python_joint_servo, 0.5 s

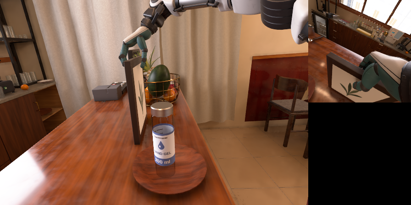R joints -52 -48 -123 52 -5 75 -43, 210 -794 265, 14 15 -98, 73 -69 0, 40, tips 16 20 125, 21 76 126, 4 74 125, -13 71 122. Camera 575 -294 325, -63 -71 -32, -73 68 -7
arm.servo_j([-0.901, -0.844, -2.151, 0.914, -0.091, 1.305, -0.742])
arm.gripper.move(0.040)
arm.move_thumb(0.016, 0.020, 0.125)
arm.move_index(0.021, 0.076, 0.126)
arm.move_middle(0.004, 0.074, 0.125)
arm.move_ring(-0.013, 0.071, 0.122)

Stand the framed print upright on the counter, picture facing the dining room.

arm.servo_j([-0.746, -0.804, -2.009, 0.953, 0.013, 1.269, -0.802])
arm.gripper.move(0.090)
arm.move_thumb(0.015, -0.005, 0.125)
arm.move_index(0.021, 0.099, 0.126)
arm.move_middle(0.004, 0.099, 0.125)
arm.move_ring(-0.013, 0.100, 0.121)
